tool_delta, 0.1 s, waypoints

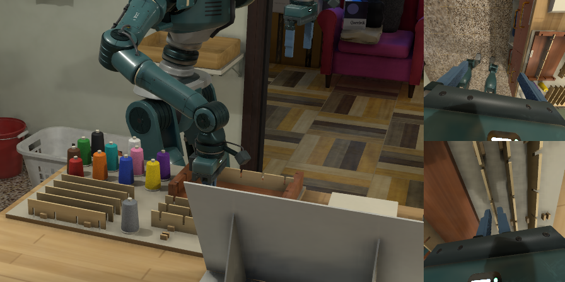R 15 718 1466, 0 100 0, -32 0 -95, 14. L 249 448 1880, 0 100 0, -51 0 -86, 110. Base. Camera 772, 1 36 93, 100 -3 0

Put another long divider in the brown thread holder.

R500500510500500500501 B500500500
